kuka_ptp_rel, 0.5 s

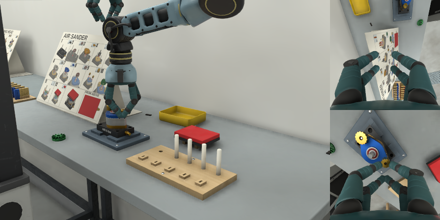R joints 61 26 -111 119 -130 76 -36, 243 -46 972, -1 0 -100, 76 -65 -1, 12, tips 19 -12 129, 19 15 130, -19 4 131, -19 -5 131. L joints 103 60 -101 128 -85 87 -118, 372 190 1213, 0 0 -100, -99 10 0, 26, tips 19 21 131, 19 -21 131, -19 -21 131, -19 21 131. Torso joints 930. Base. Camera -324 -785 1258, 67 68 -29, 71 -70 -1

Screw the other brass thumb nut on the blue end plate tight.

R: PTP_REL {A1 0.05, A2 0.11, A3 -0.12, A4 0.19, A5 -0.12, A6 -0.04, A7 -0.15}
R: GRIP(29.6)
R: SET_thumb({thumb_x -0.2, thumb_y -28.9, thumb_z 10.9})
R: SET_index({index_x 1.0, index_y 39.2, index_z 17.6})
R: SET_middle({middle_x 0.0, middle_y 44.8, middle_z 22.6})
R: SET_ring({ring_x 0.0, ring_y -44.1, ring_z 22.6})
L: PTP_REL {A1 0.05, A2 -0.08, A3 0.04, A4 0.14, A5 0.03, A6 0.04, A7 0.22}
L: GRIP(26.1)
